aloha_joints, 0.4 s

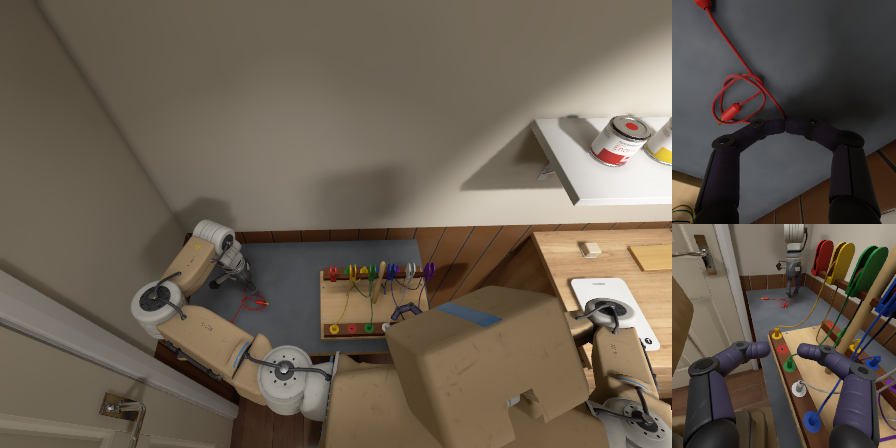R joints 68 28 -107 136 5 -33 149, 227 90 158, 14 95 -29, 99 -14 0, 28, tips 0 -23 130, 0 22 131. L joints 85 77 -92 93 -77 0 -24, 335 519 22, 7 -5 -100, 63 77 0, 0, tips 0 8 130, 0 -5 131. Torso joints 505. Base. Camera -75 182 1012, 57 9 -82, 15 -99 0
[1.475, 1.351, -1.600, 1.621, -1.351, -0.003, -0.419, 0.00, 0.000, 0.008, 0.130, 0.000, -0.005, 0.131, 1.183, 0.483, -1.866, 2.374, 0.087, -0.576, 2.609, 0.22, 0.000, -0.023, 0.130, 0.000, 0.022, 0.131, 0.505, 0.000, 0.000, 0.000]

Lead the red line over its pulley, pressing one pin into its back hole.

[1.479, 1.354, -1.596, 1.619, -1.353, 0.007, -0.423, 0.00, 0.000, 0.004, 0.127, 0.000, 0.002, 0.127, 1.183, 0.483, -1.866, 2.374, 0.087, -0.576, 2.609, 0.22, 0.000, -0.023, 0.130, 0.000, 0.022, 0.131, 0.505, 0.000, 0.000, 0.000]
